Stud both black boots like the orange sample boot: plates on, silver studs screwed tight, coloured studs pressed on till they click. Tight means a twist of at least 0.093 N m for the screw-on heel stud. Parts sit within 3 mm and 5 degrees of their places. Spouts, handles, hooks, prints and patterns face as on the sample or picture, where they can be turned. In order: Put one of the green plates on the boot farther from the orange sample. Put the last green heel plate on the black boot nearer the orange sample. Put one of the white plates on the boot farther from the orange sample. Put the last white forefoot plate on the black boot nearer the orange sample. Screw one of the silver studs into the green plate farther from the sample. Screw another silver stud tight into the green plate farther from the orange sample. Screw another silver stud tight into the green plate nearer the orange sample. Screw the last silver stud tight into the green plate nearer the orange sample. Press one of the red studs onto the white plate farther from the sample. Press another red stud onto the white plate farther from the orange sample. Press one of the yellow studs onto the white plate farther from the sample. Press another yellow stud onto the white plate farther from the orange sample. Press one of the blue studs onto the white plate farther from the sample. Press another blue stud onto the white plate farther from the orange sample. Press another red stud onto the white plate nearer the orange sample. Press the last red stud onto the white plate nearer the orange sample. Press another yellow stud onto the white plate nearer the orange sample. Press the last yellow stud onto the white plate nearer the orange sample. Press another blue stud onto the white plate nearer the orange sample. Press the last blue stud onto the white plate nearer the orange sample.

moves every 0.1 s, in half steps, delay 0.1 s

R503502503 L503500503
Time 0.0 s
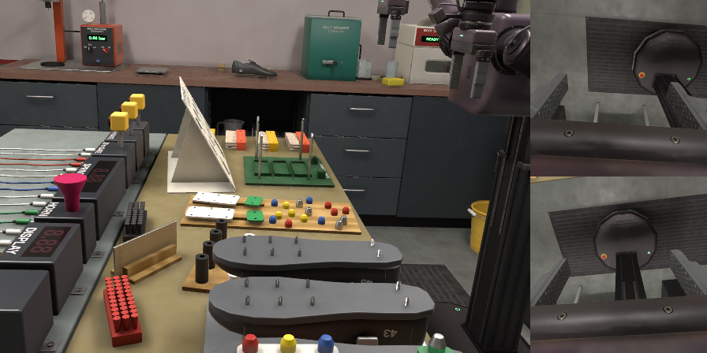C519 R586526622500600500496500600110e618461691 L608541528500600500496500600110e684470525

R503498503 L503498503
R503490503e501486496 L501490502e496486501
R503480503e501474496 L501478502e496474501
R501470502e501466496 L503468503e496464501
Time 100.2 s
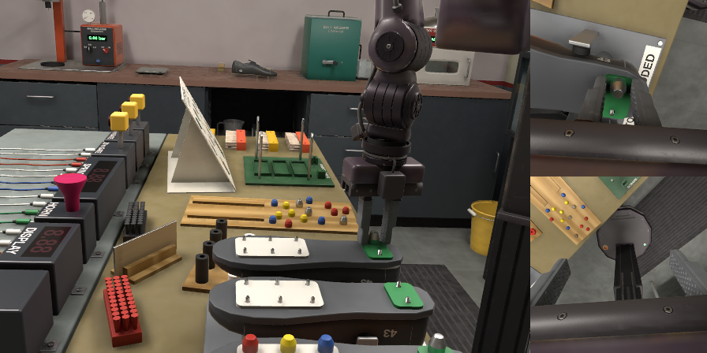C519 R556478591500600500559500581110e628412628 L546587433500600500596500528027e546443452

L504502499500392500500
L504502501500392500500
L504500501500392500500
L504500499500392500500
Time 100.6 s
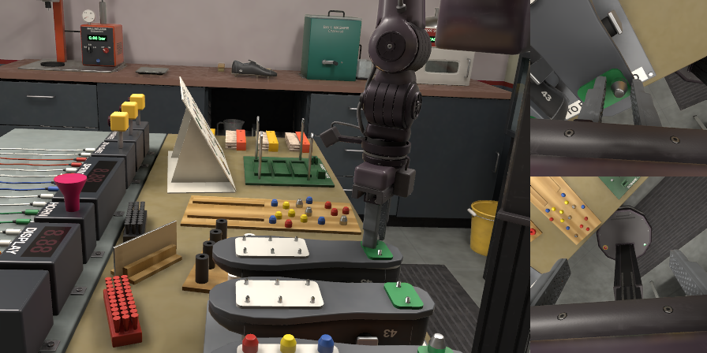C519 R557478591500600500559500581110e628412628 L546587433500600500545500589027e551442449

L504500499502392501500
L504502499500392500500
L504502501500418500500
L504500501500462500500
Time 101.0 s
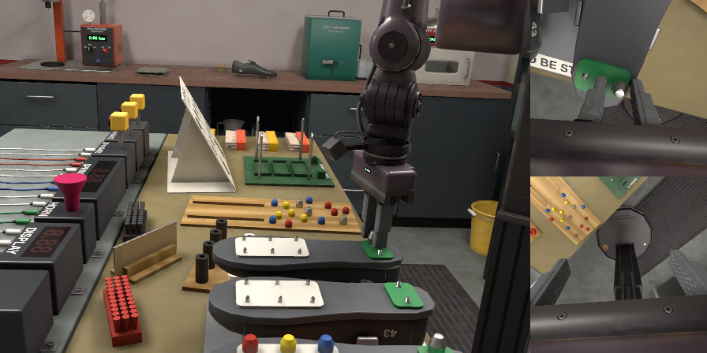C519 R557478591500600500559500581110e628412628 L546587433500600500463500593027e556442446

hold
hold
L504502501500502500473
hold
hold
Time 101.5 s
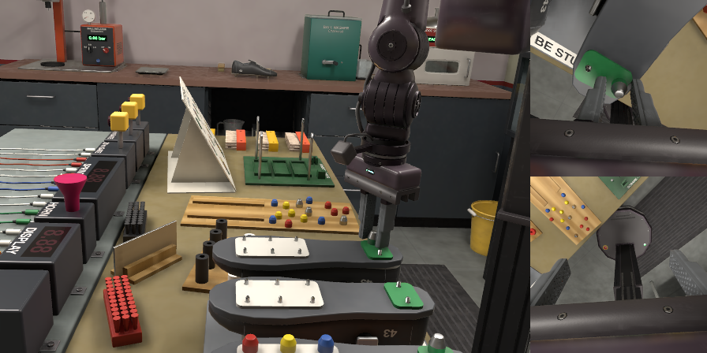C519 R556478591500600500559500581110e628412628 L546587433500600500448500585027e557442446

hold
hold
hold
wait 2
L506502500500546500500
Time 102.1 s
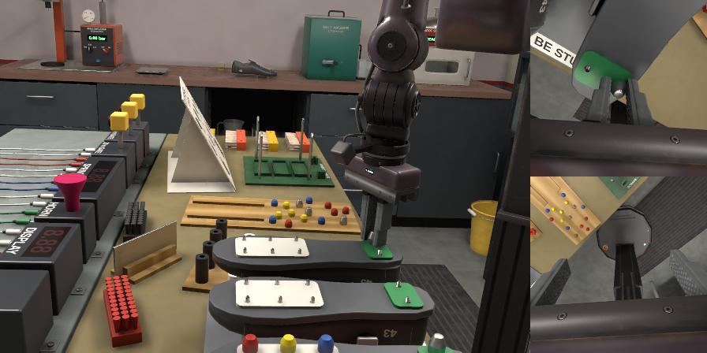C519 R556478591500600500559500581110e628412628 L546587433500600500448500585017e557442446

L506502500500592500500
L506502500500608500500
L504502499499610502500
L504502499499610502500
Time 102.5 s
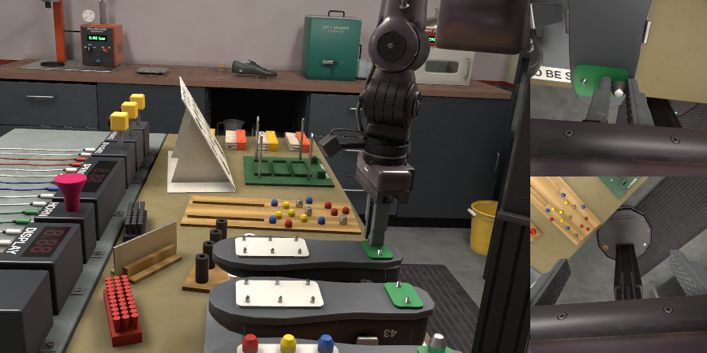C519 R557478591500600500559500581110e628412628 L546587433500600500500500600016e553442448

L504502499500606500500
L504500501500490500500
hold
hold
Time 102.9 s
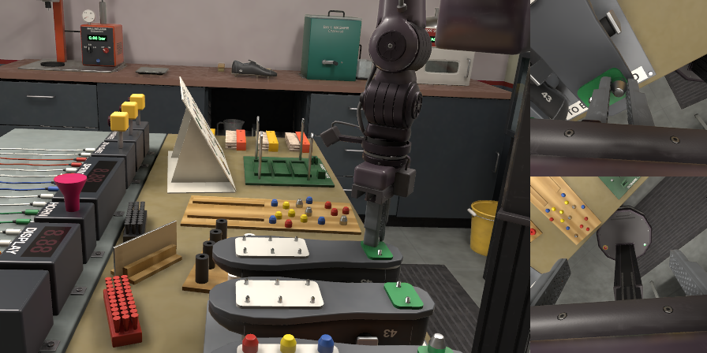C519 R556478591500600500559500581110e628412628 L546587433500600500544500590017e551442449

hold
hold
L504500499500530500500
L504500499500556500500
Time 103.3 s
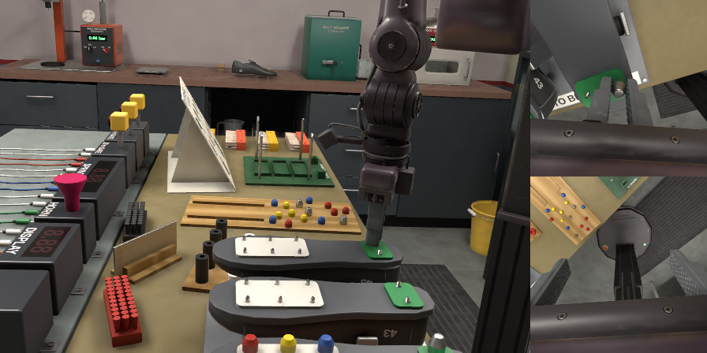C519 R556478591500600500559500581110e628412628 L546587433500600500538500592016e552442449

L504500499498542499500
L504500501500516500500
hold
hold
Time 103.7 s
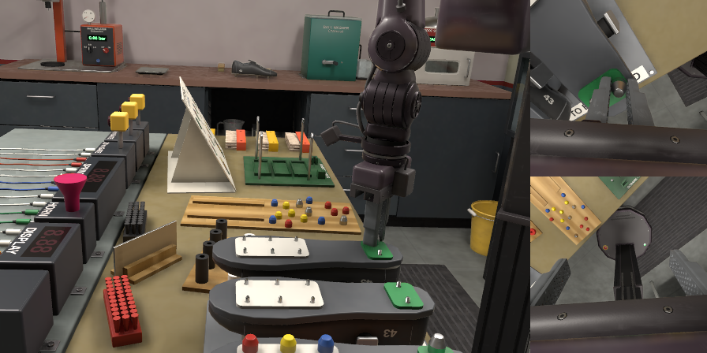C519 R556478591500600500559500581110e628412628 L546587433500600500559500581017e550442450

hold
hold
hold
L503498503
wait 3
L503498503500532500500
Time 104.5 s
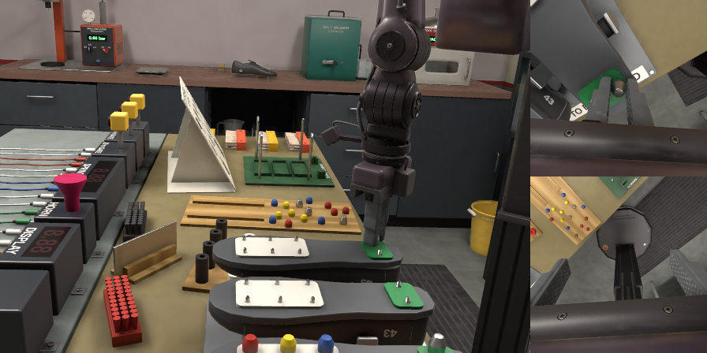C519 R556477591500600500559500581110e628412628 L546587433500600500559500581017e550442450

L503498503500556500500
L506498502499540502500
hold
L506498500500504500500
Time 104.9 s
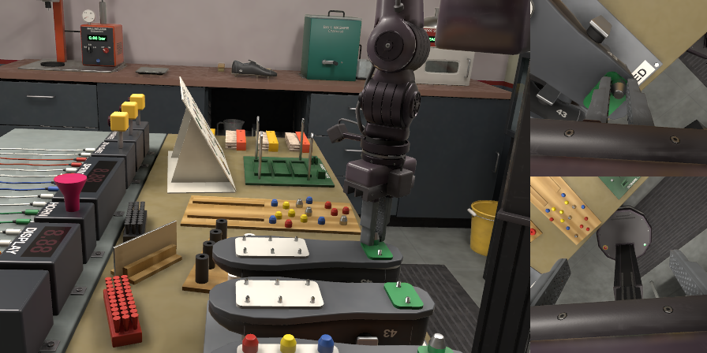C519 R556478591500600500559500581110e628413628 L545587433500600500578500563017e549442451

hold
hold
L506498500500530500500
L506498500500556500500
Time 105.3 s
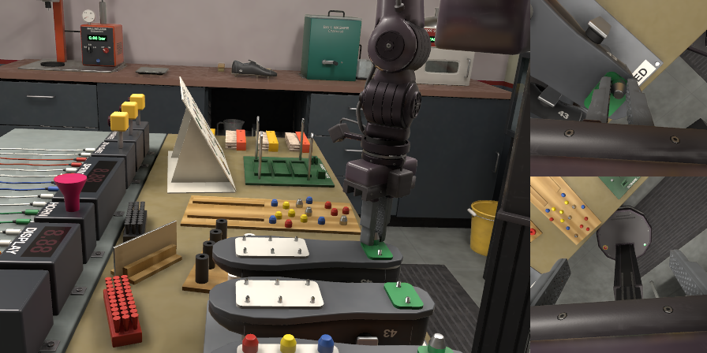C519 R556478591500600500559500581110e628412628 L545587433500600500579500561017e549442451

L504500501500540500500
hold
hold
L504500501500504500511
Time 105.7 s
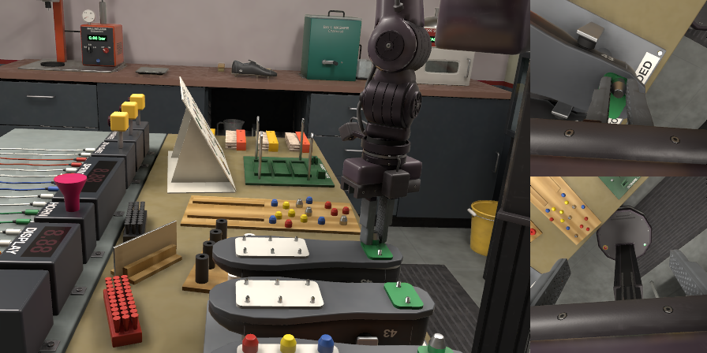C519 R557477591500600500559500581110e628412628 L546587433500600500592500539016e547443452

hold
hold
hold
hold
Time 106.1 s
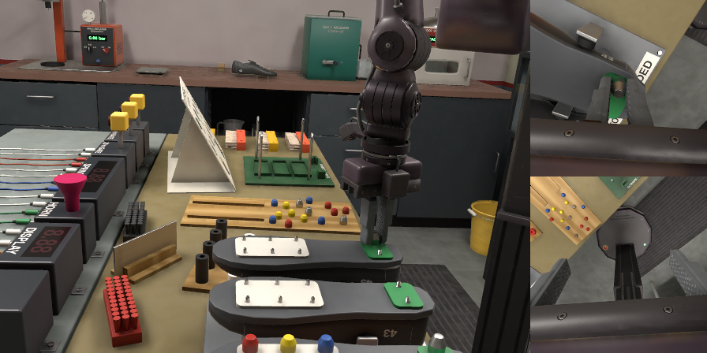C519 R556478591500600500559500581110e628412628 L546587433500600500592500539019e547443452

hold
L506498500
L506488500
L504474501500498500500
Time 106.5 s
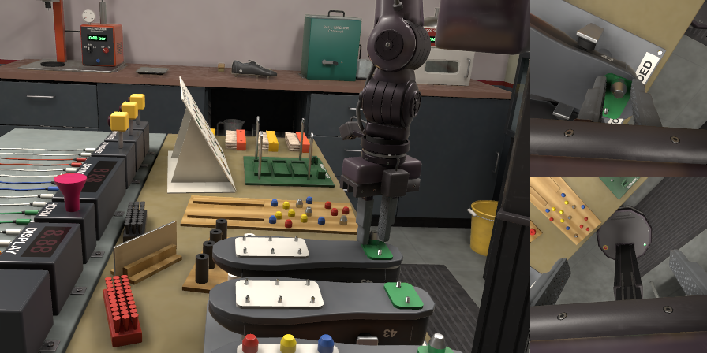C519 R556478591500600500559500581110e628412628 L546586433500600500593500538027e547442452

L505456505500492500500
L507450514500488500500
L509476544500482500500
L511510575500476500500
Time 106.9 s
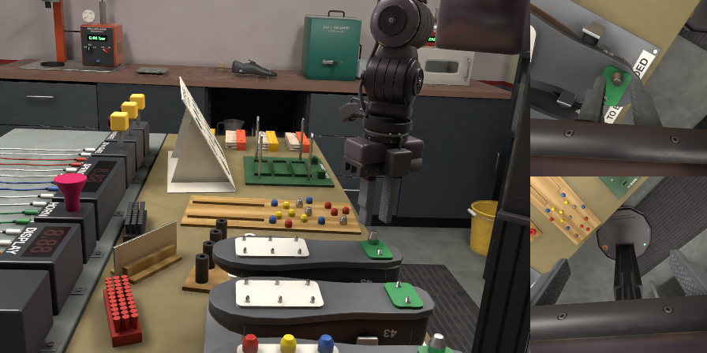C519 R556478591500600500559500581110e628412628 L546577435500600500590500543027e550434456

L510534589500474500500
L509548593500474500500
L510550596500476500500
L511548598502476501500
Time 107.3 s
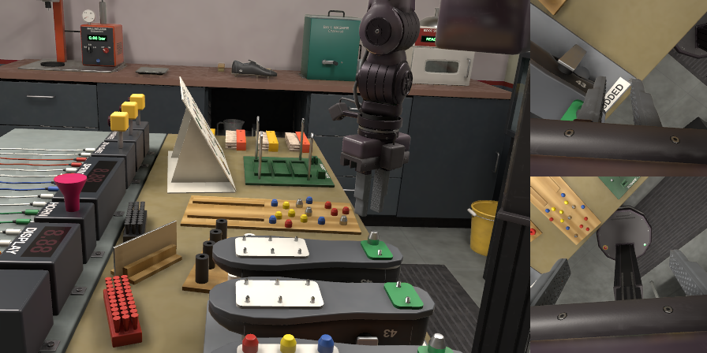C519 R557478591500600500559500581110e628412628 L547583453500600500580500560027e549437453

L511544598499474502500
L511542600499474502500
L510540602500476500500
L511540600500476500500
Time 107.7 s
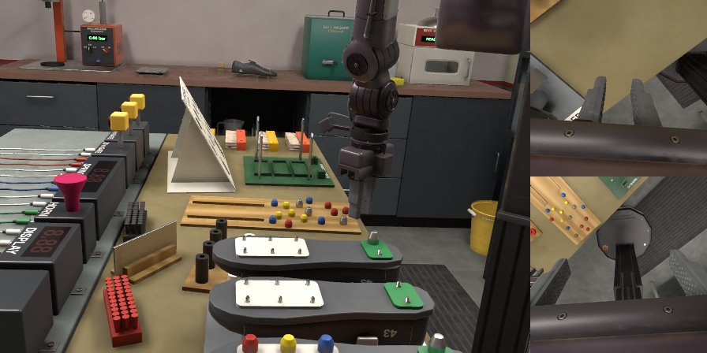C519 R557478591500600500559500581110e628412628 L548593476499600500567501574027e546453448

L511538600500474500500
L510536602500474500500
L510534602500476500500
L513532601500476500500
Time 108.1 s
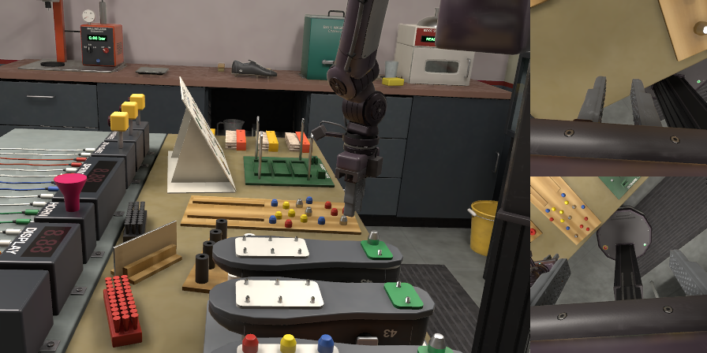C519 R556478591500600500559500581110e628412628 L549601498500600500551500586027e543477446

L513530592500474500500
L512528582500474500500
L507526566500474500500
L508522550500476500500
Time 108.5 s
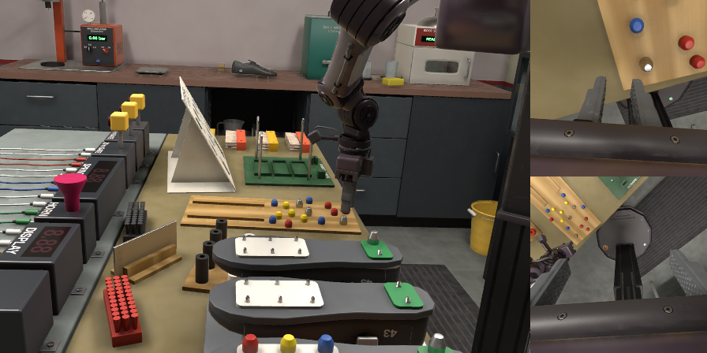C519 R557478591500600500559500581110e628412628 L551608519500600500533500594027e542502453

L506518531500482500500
L505514514500488500500
L505508503
L504504499
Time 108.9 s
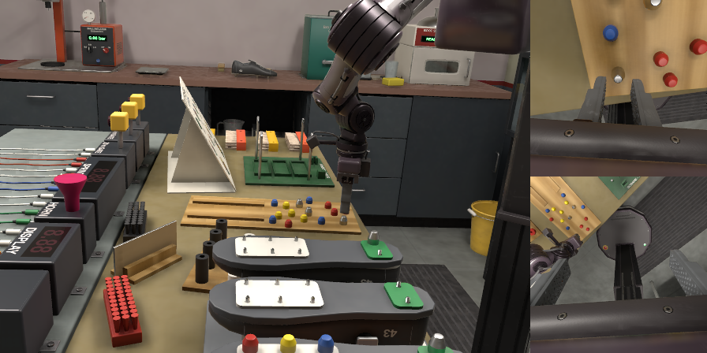C519 R556478591500600500559500581110e628412628 L551611527500600500519500598027e543511458

hold
hold
hold
hold
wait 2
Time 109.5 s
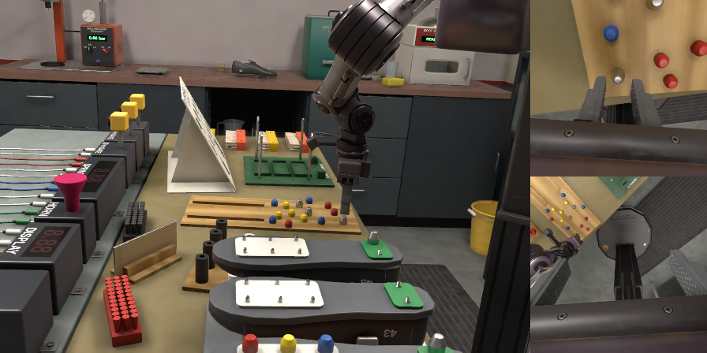C519 R556478591500600500559500581110e628412628 L551612527500600500519500598027e543511458

hold
L502512499
L502522499499498502500
L502530501
L502534501
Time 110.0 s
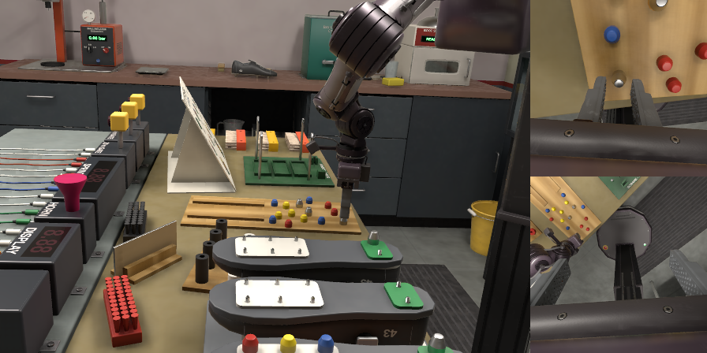C519 R557478591500600500559500581110e628412628 L551615527500600500518500598027e544512458

L502526501
L504516501
L504508499
hold
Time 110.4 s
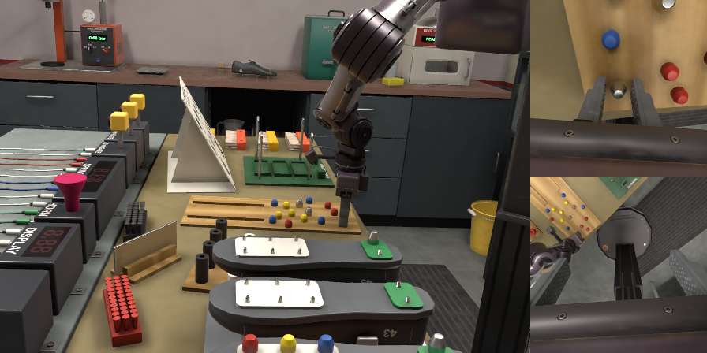C519 R556478591500600500559500581110e628412628 L551620527500600500518500598027e545514459

hold
L504502501500500500473
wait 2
L502500501
hold
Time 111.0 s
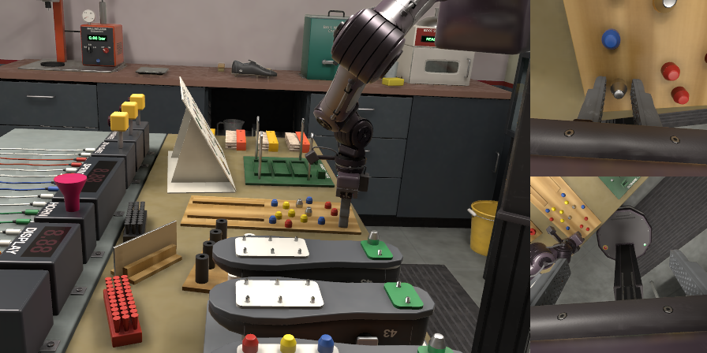C519 R556478591500600500559500581110e628412628 L551620527500600500518500598023e545514459

hold
hold
hold
L503492495500496500500
L504480485500490500500
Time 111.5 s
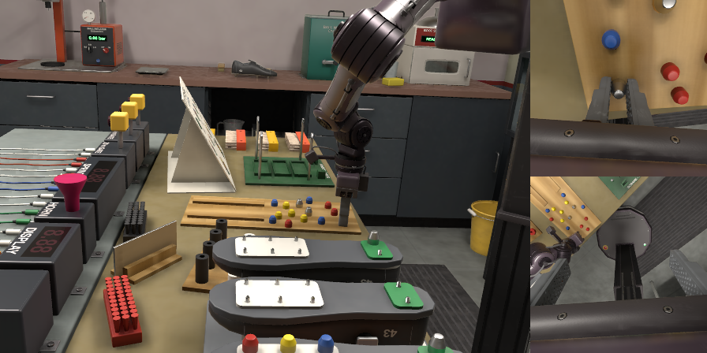C519 R557478591500600500559500581110e628412628 L551619526500600500517500598016e545514459

L502472469500488500500
L500466454500486500500
L500462438500484500500
L500460421500484500500
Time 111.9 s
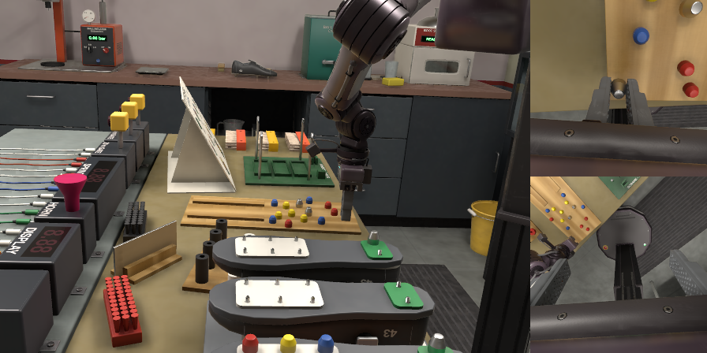C519 R556478591500600500559500581110e628412628 L551612518500600500507500600016e544506454

L500460413500484500500
L499458409500484500500
L498458406500486500500
L498460404500486500500
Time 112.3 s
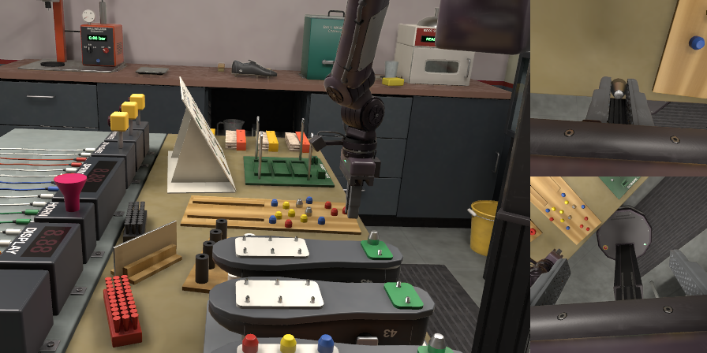C519 R557478591500600500559500581110e628412628 L550603498500600500495500600016e543482446

L498462404499484502500
L498464404499484502500
L498464404500486500500
L500464405502486501500
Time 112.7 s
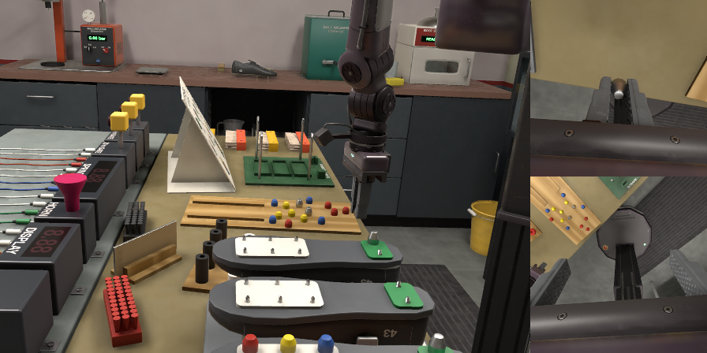C519 R557478591500600500559500581110e628412628 L549594477500600500483500599016e544456448

L499464402502484501500
L499464402500484500500
L500464405500484500500
L501466403499484502500
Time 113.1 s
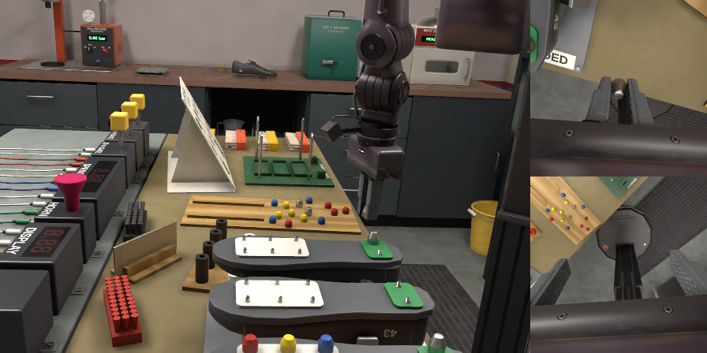C519 R557478591500600500559500581110e628412628 L548585455500600500471500596016e546441454

L499468402499486502500
L499472402500486500500
L499482409500484500500
L501494424498484499500
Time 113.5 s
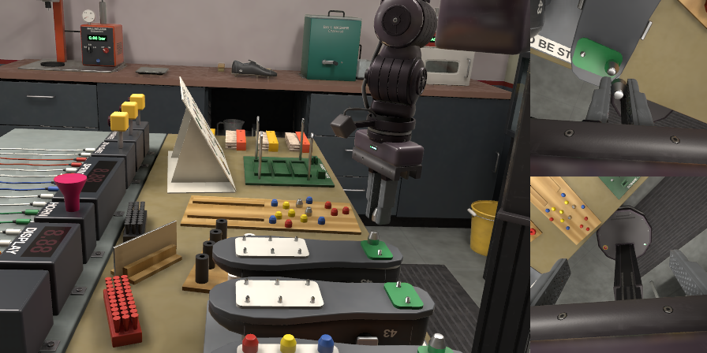C519 R557478591500600500559500581110e628412628 L547578434500600500460499591016e549435455

L503516449498484499500
L503534474500486500500
L504532491500490500500
L505520497498492501500
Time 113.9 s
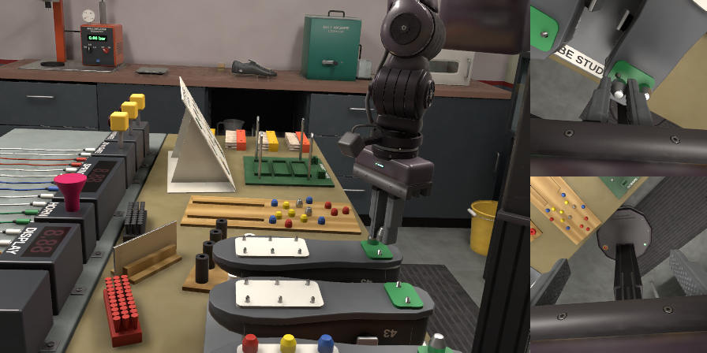C519 R556478591500600500559500581110e628412628 L547582424500600500450500586016e549440452

L504510501
L504504501500500500500
hold
hold
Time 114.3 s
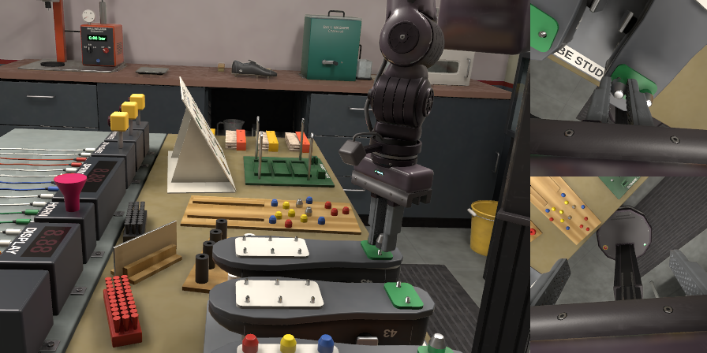C519 R557478591500600500559500581110e628413628 L547584424500600500447500585016e549442450

L502504501
L502506501
L502508501
L504510501
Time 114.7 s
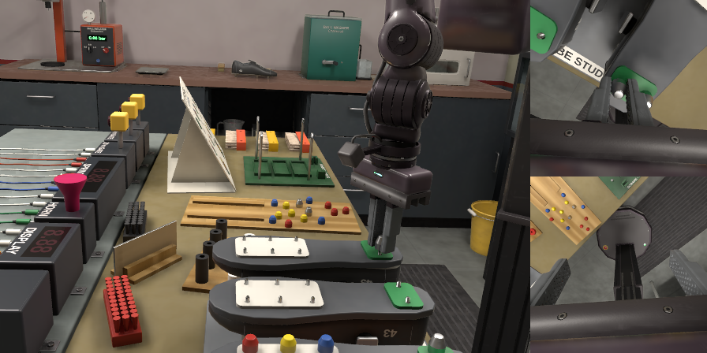C519 R556478591500600500559500581110e628412628 L546585424500600500447500585016e549443450

L504512501
L504510501
hold
hold
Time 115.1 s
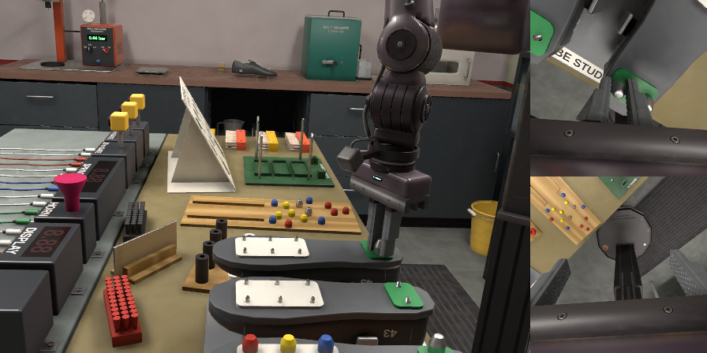C519 R557477591500600500559500581110e628412628 L546586424500600500447500585016e549444450

hold
L504506499500548500500
L506506500500594500500
L506506500500608500500
L506506500500610500500
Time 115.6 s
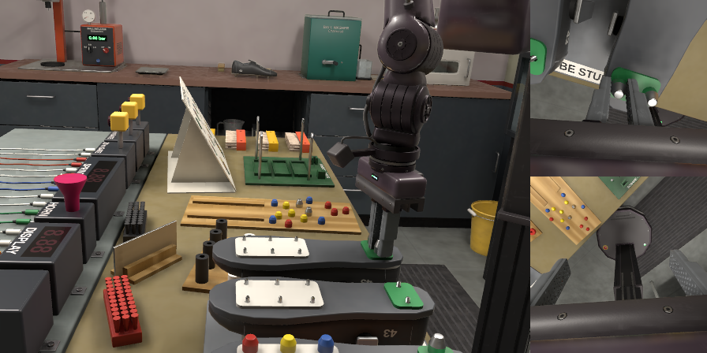C519 R557478591500600500559500581110e628412628 L546586424500600500480500598017e547445451

L506506500500610500500
L506506500500610500500
L506506500500610500500
L506506500500608500500
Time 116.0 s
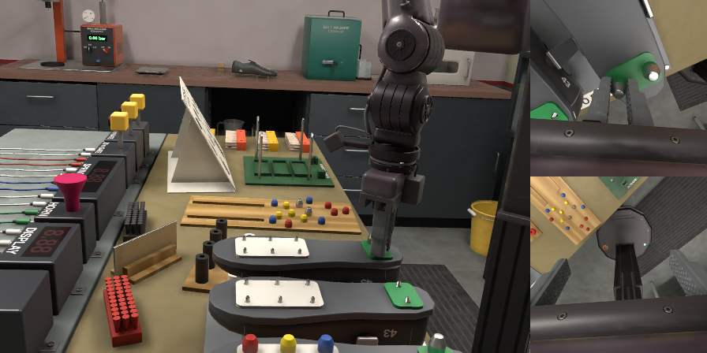C519 R557478591500600500559500581110e628412628 L546586424499600500559500581017e543446453

L506506500500610500500
L506506500498610499500
L506506500498610499500e478518513
L504506499500610500500
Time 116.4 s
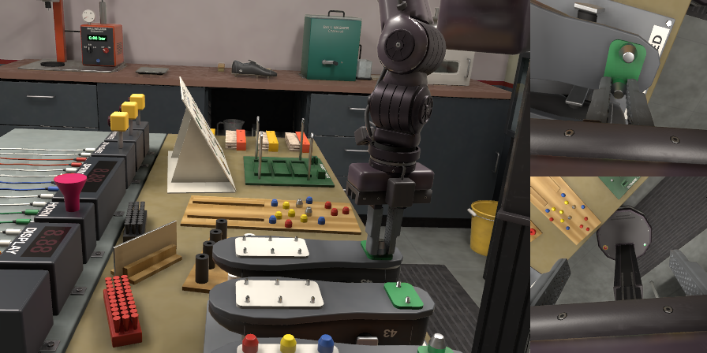C519 R557478591500600500559500581110e628412628 L546586424499600500599501511017e540448455

L504506499500610500500
L504506499498610499500
L504506499498610499500
L504506499500610500500
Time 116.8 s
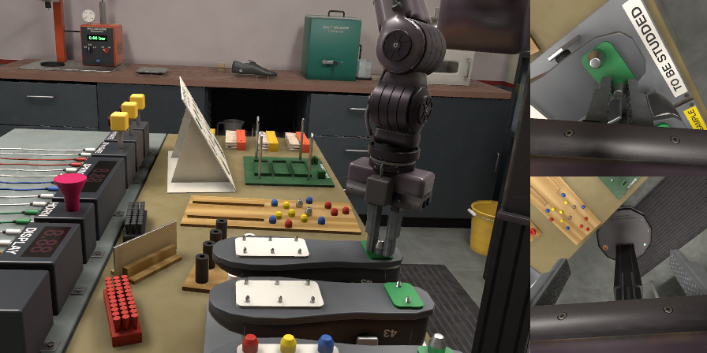C519 R557478591500600500559500581110e628412628 L546586424500600500575500433017e536451458

L504506499500610500500
L504506499500610500500e482520514
L504506499500610500500
L504506499500610500500
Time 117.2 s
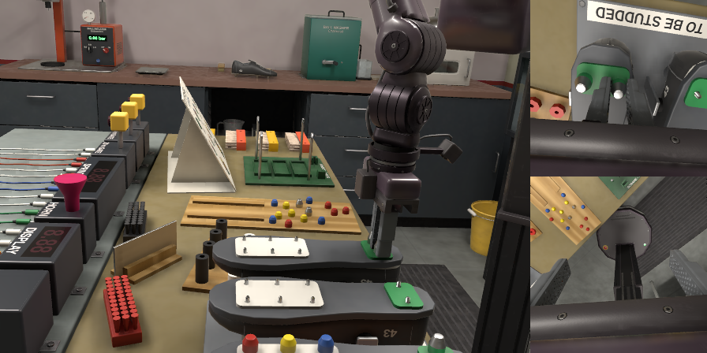C519 R557478591500600500559500581110e628412628 L546586424500600500501500400017e532453461

L504506499500612500500e495508503
L504506499499610502500
L504506499499610502500e501502498
L504506499498610499500
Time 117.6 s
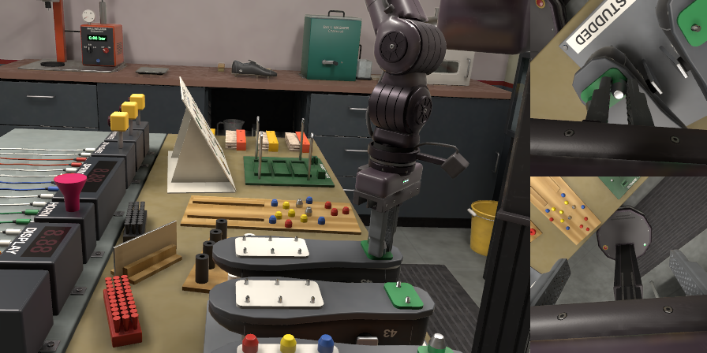C519 R557478591500600500559500581110e628412628 L546586424500600501426500432017e530455462

L504506499498610499500e500502500
L504506501500608500500
L504506501500594500500
L504506501500576500511
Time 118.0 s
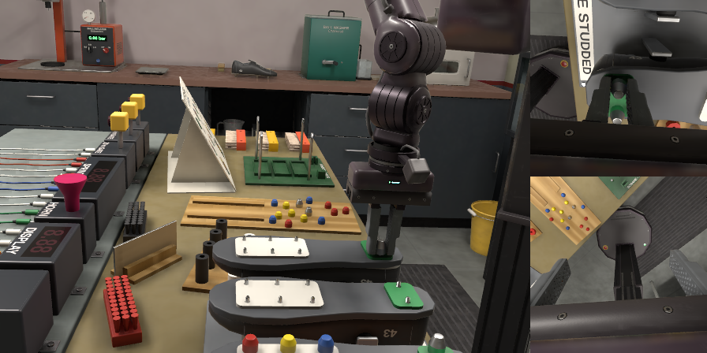C519 R557478591500600500559500581110e628413628 L546586424500600500400500509017e530455463

L504506501500544500500
hold
hold
hold
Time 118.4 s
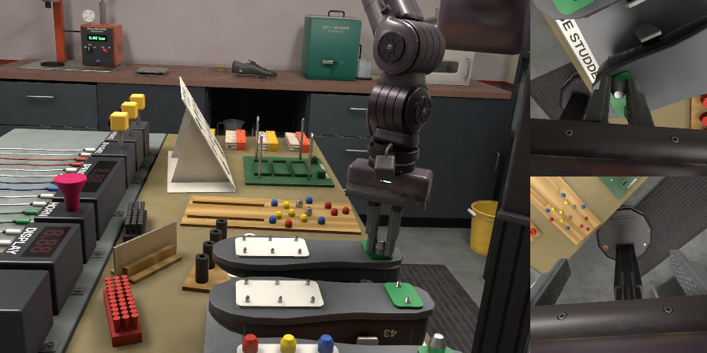C519 R557478591500600500559500581110e628413628 L546586424500600500410500543022e529457464

hold
L506500502500492500500
L506500502500454500500
L506500502499414502500
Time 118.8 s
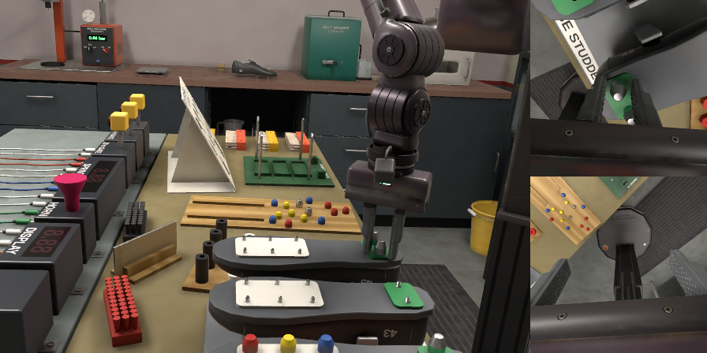C519 R556477591500600500559500581110e628413628 L546587424500600500409500541028e529457464

L504500499499396502500
L504500499500392500500
L504500499500392500500
L506500502502392501500
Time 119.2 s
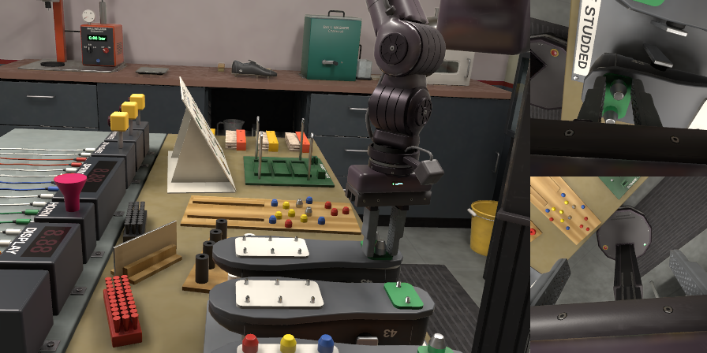C519 R557477591500600500559500581110e628413628 L546587424500600500405500468028e532454461

L506500502502392501500
L504500501500392500500
L504500501500392500500
L504500499500392500500
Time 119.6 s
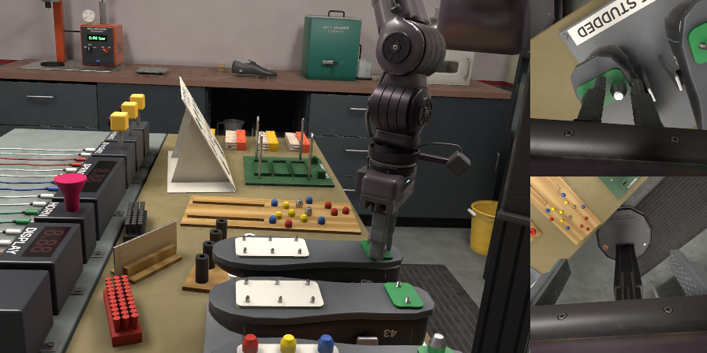C519 R556478591500600500559500581110e628413628 L546587424500600500460500408028e536451458

L504500499500392500500
L504500501500392500500
L504500501500392500500
L504502499500392500500
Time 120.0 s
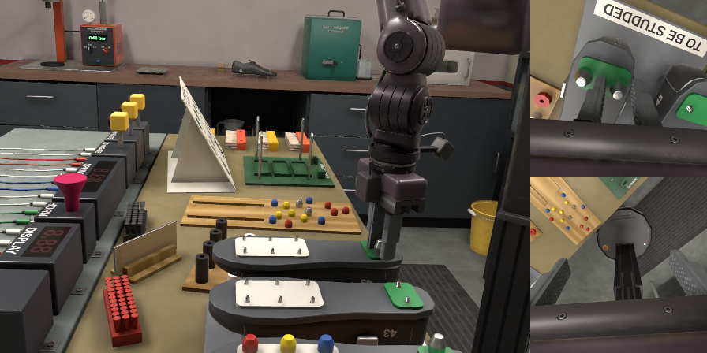C519 R557478591500600500559500581110e628413628 L546586424500600500541500409028e539448455

L504502499500392500500
L504500501500392500500e511500490
L504500501500392500500
L504502501500394500500
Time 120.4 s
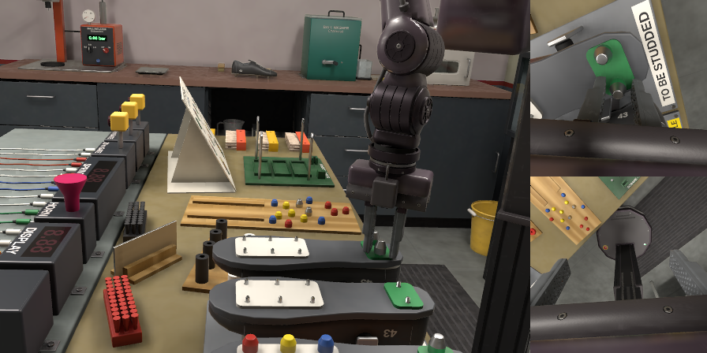C519 R557477591500600500559500581110e628413628 L546586424500600500595500470028e543447453

L504502501500392500500
L506500500500392500500
L504500501500392500500
L504502501500392500500
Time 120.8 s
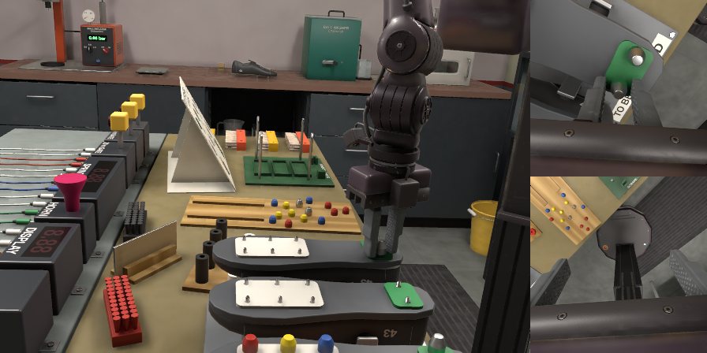C519 R556478591500600500559500581110e628413628 L546586424500600500586500550028e547445450

L506502500500392500500
L504500499500392500500
L504500501502392501500
L504502501502394501500
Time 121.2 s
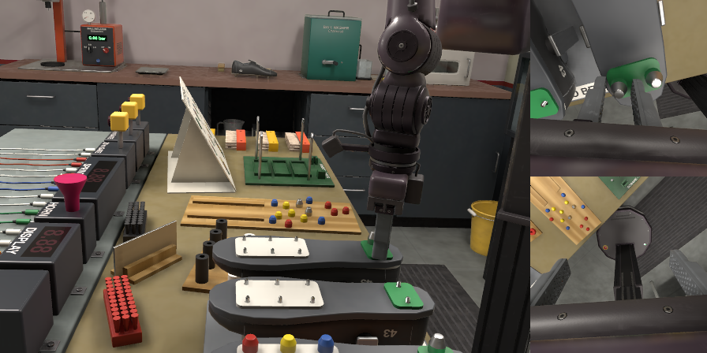C519 R557478591500600500559500581110e628413628 L546586424500600500520500598028e552444448

L504502499500392500500
L504500499500400500500
L504500501500438500500
hold
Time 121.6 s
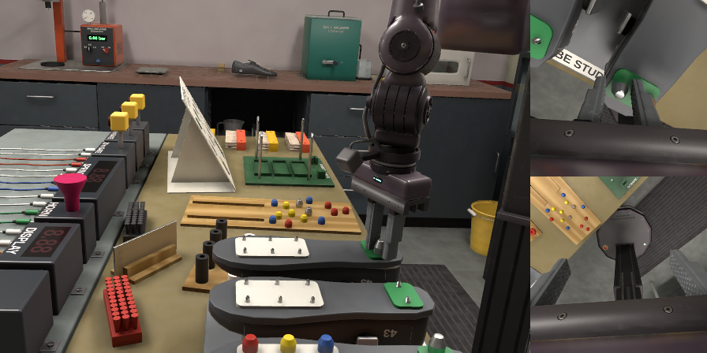C519 R557478591500600500559500581110e628413628 L546586424500600500443500582028e558443445

L504502501500498500500
L504502501500500500473
hold
hold
